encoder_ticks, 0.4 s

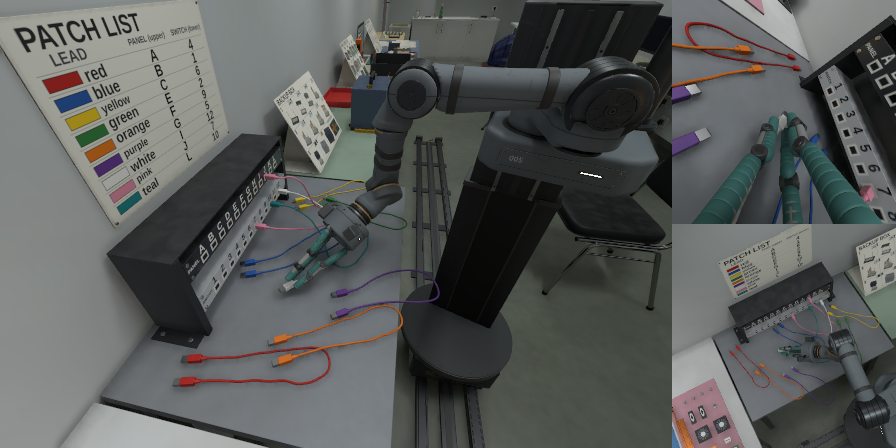R joints -20 100 85 94 -37 -72 111, 506 -372 42, 81 -35 -47, 44 -18 88, 16. Torso joints 826. Base. Camera 843 -49 576, -66 -41 -63, -52 86 -1
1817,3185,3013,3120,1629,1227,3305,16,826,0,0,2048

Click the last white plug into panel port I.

1728,3298,2817,3341,1714,1212,3290,0,826,0,0,2048
